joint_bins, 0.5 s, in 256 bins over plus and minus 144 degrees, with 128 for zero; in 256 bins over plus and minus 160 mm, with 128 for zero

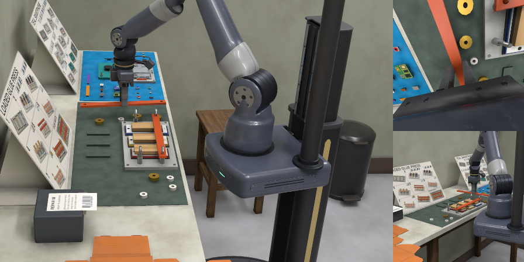R joints 53 41 87 0 52 -45, 339 -369 53, -1 0 -100, 13 99 0, 21. Torso joints 513. Base. Camera 871 1488 900, -36 -82 -44, -93 36 7

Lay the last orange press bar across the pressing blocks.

121 118 137 128 128 108 29 128 128 128 128
